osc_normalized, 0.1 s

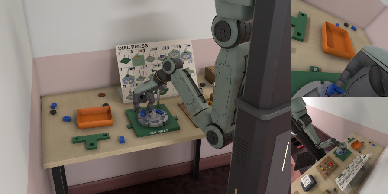R 479 123 844, 1 1 -100, 77 63 1, 3, tips 20 41 148, 21 72 150, 9 54 76, -13 52 67. Base. Camera -612 769 1588, 76 -46 -47, -52 -85 -1

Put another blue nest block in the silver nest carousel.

[-0.002, -0.001, -0.008, 0.000, 0.000, 0.000, 1.00, 0.000, 0.000, 0.000, 0.000, 0.000, 0.000, 0.000, 0.000, 0.000, 0.000, 0.000, 0.000, 0.000, 0.000, 0.000]
